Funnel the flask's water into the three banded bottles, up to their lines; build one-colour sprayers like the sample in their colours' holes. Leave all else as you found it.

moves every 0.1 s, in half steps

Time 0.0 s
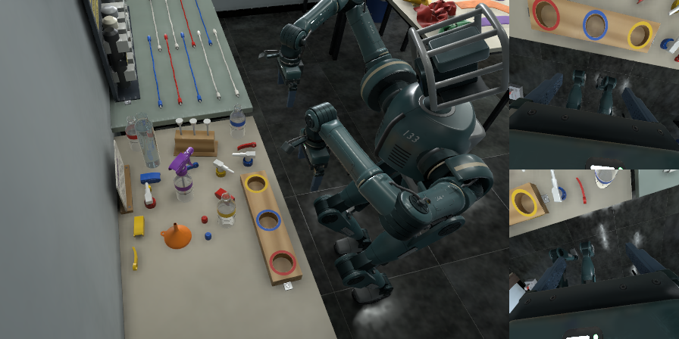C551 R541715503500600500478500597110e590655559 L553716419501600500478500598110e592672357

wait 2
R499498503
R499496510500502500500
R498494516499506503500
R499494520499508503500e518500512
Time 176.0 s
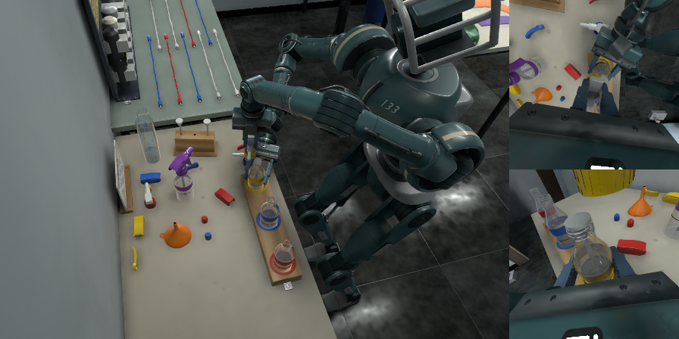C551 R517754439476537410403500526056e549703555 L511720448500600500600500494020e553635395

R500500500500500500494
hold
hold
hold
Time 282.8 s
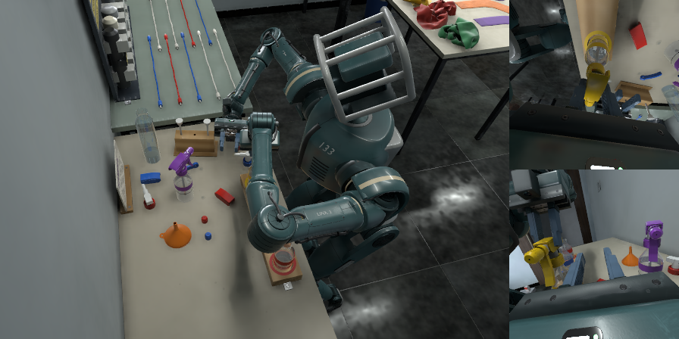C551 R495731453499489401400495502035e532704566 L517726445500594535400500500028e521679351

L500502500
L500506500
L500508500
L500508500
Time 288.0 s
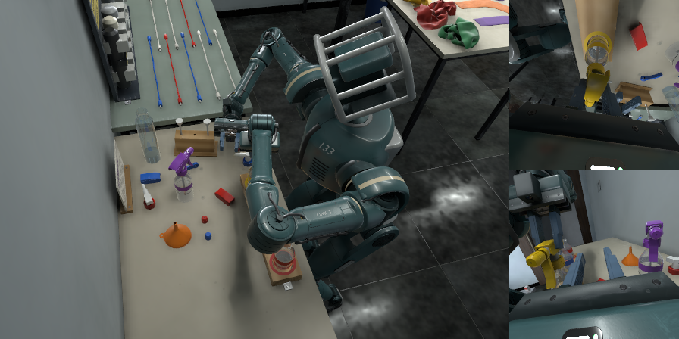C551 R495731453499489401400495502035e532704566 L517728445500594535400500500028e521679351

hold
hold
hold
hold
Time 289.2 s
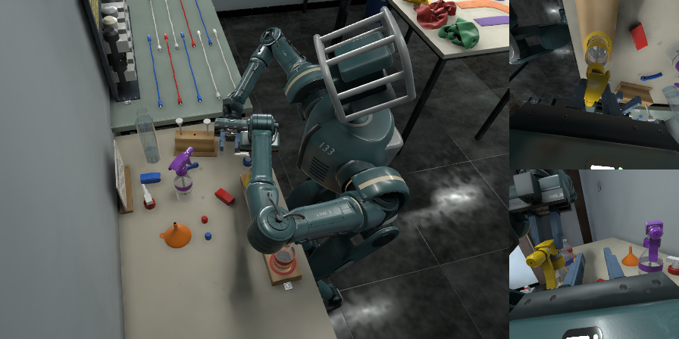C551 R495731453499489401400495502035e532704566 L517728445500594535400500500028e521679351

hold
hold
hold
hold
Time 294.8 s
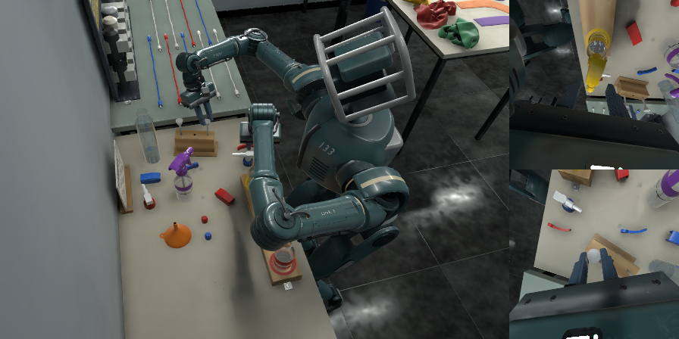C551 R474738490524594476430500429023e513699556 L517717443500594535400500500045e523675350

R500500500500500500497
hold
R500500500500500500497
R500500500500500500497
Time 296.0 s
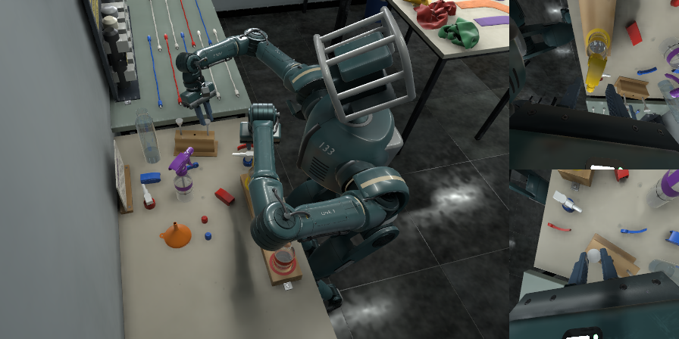C551 R474738490524594476430500429023e513699556 L517718443500594535400500500045e523675350

R500468500 L488506465
R501440497 L479510432
R501420497 L471512406
R503410493e482470483 L466514391
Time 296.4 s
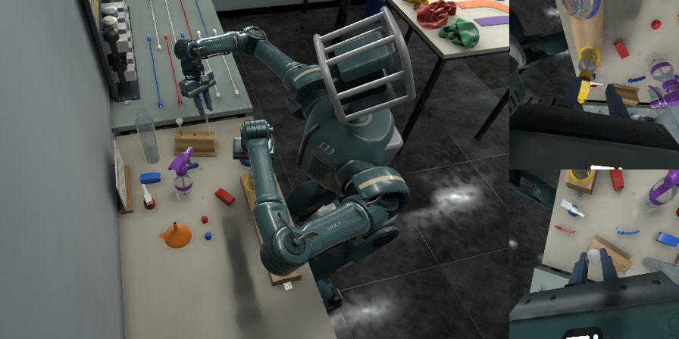C551 R474724490524594476430500429022e511697554 L512720427500593536400500500045e528680339

R511412483499498498500e481468482 L462516386
R529432454499494498500 L463518383
R547456426500490500500 L463518383
R559472405500486500500 L463516383e561522447
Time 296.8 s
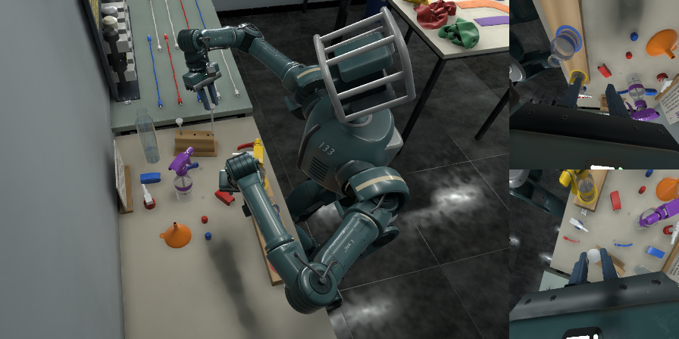C551 R482711478525594478434500425022e506691549 L504723402501593536400501500045e541688323

R565480396500486500500 L461516384
R569482391499486498500 L463516387
R568482390499484498500 L467516397
R566482391499484498500e454464420 L475512423
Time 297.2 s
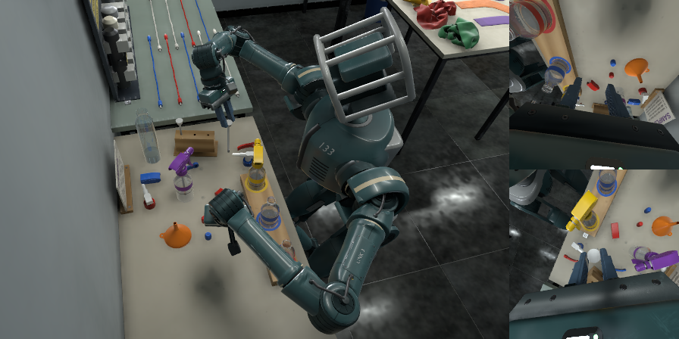C551 R497707455528594482443501418022e496686536 L497727379501593536400501500045e552692315

R568482392497486499500 L485508452
R568482392498486501500 L493502478
R569482391498486501500
R569482391499486498500
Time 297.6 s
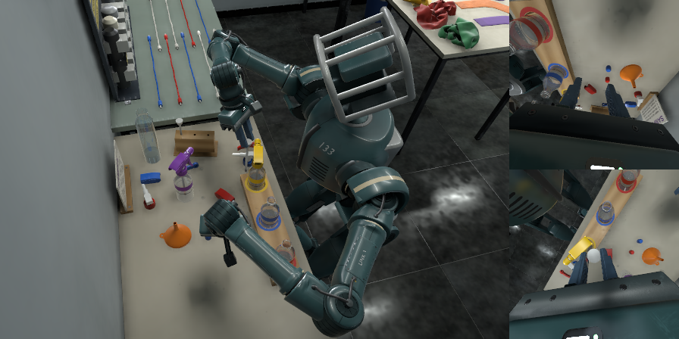C551 R510704436529594484451500413022e488677515 L496727375501593536400501500045e554693313

R568484392499486498500
R564484395498486501500 L500500500
R560484402498486501500
R543488428497490499500
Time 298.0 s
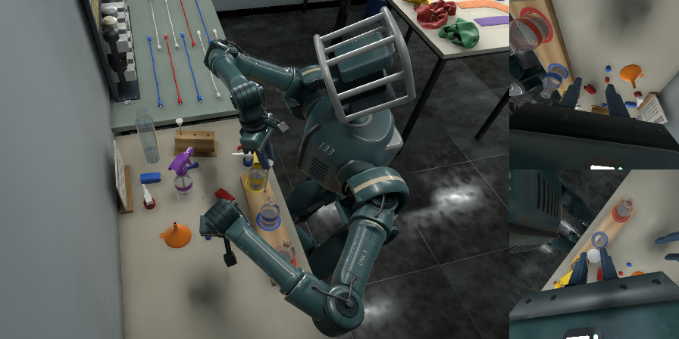C551 R524700414531594488461501408022e487670490 L496727375501593536400501500045e554693313

R528492455499494498500
R511496481
R503498493
hold
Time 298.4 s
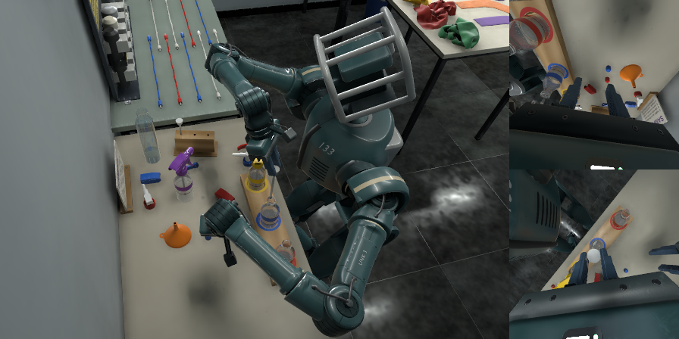C551 R528699408532594488463501407022e489669483 L496727375501593536400501500045e554693313

hold
hold
hold
hold
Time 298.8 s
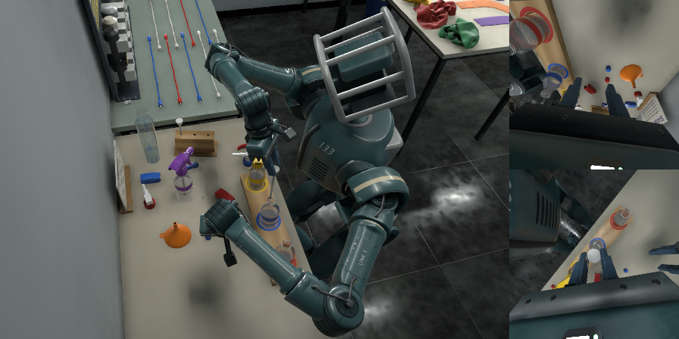C551 R528699408532594488463501407022e489669483 L496727375501593536400501500045e554693313

hold
hold
hold
hold
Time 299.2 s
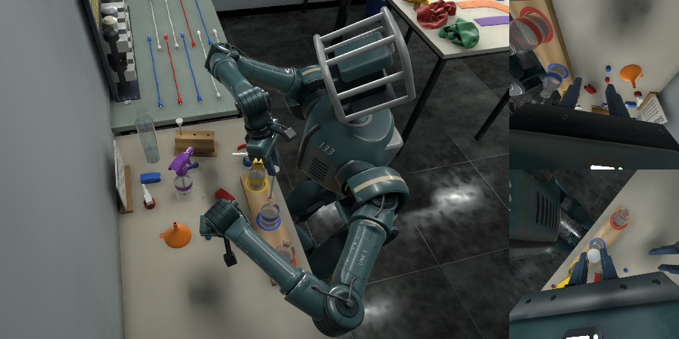C551 R528699408532594488463501407022e488669483 L496727375501593536400501500045e554693313

hold
hold
R504506502498500501500
R511514505
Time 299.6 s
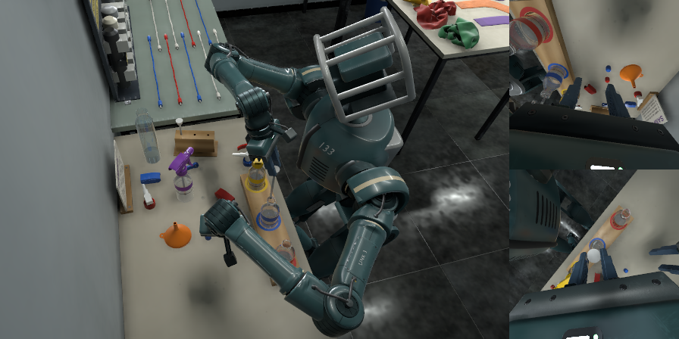C551 R529700408531594487463500407022e488669484 L496727375501593536400501500045e554693313

R508528504
R504542502
R501562502
R500576500
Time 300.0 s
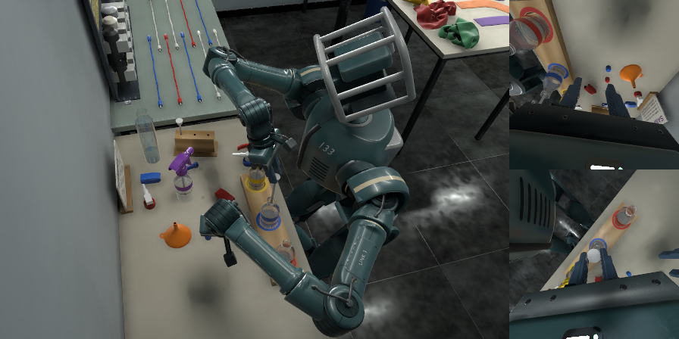C551 R530711409531594487463500407022e487673485 L496727375501593536400501500045e554693313

R500582500
R500582500
R500578500
R500570500
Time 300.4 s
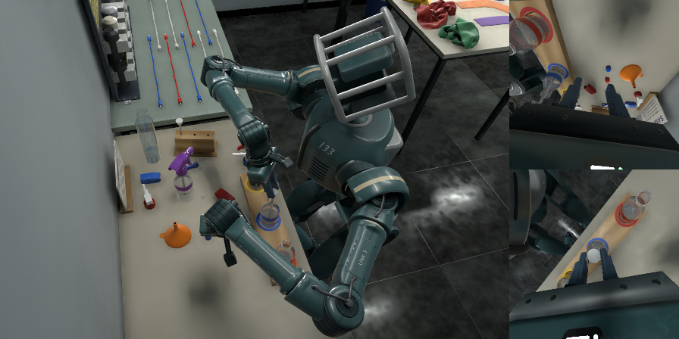C551 R530728408532594487463500407022e484681485 L496727375501593536400501500045e554693313

R500554500
R500538500
R498522501
R498514501
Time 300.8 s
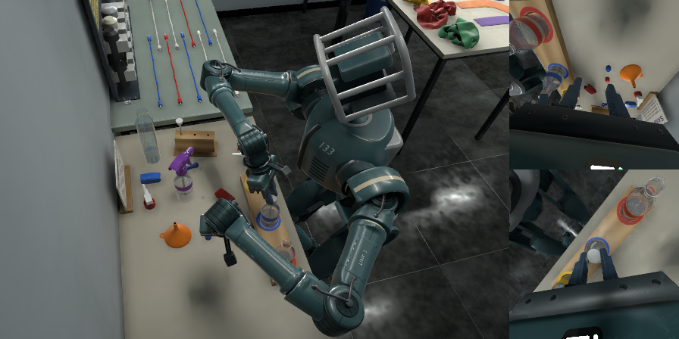C551 R529734409531594487463499407022e483685485 L496727375501593536400501500045e554693313

hold
hold
R502510499
hold
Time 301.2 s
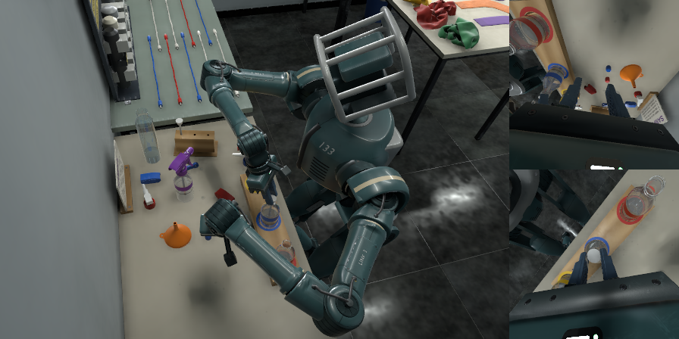C551 R529734409531594487463499407022e483685486 L496727375501593536400501500045e554693313

hold
hold
hold
hold
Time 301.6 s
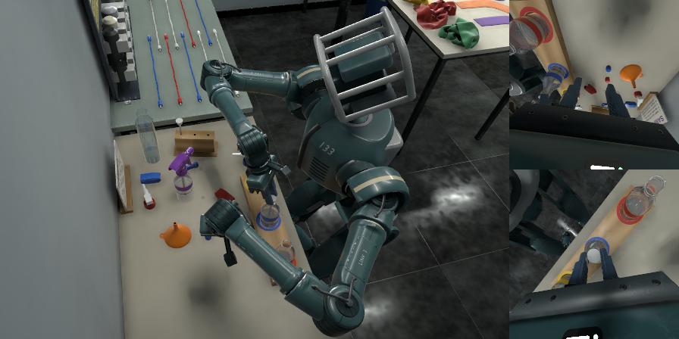C551 R529734409531594487463499407022e483685486 L496727375501593536400501500045e554693313

hold
hold
hold
hold
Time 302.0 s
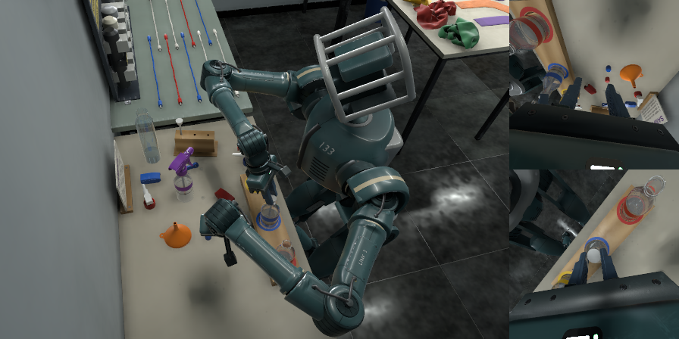C551 R529734409531594487463499407022e483685486 L496727375501593536400501500045e554693313

hold
hold
hold
hold
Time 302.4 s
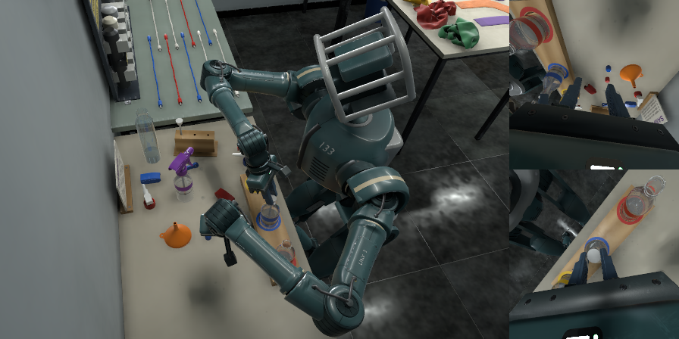C551 R529734409531594487463499407022e483685485 L496727375501593536400501500045e554693313

hold
hold
hold
R502510499500500500515
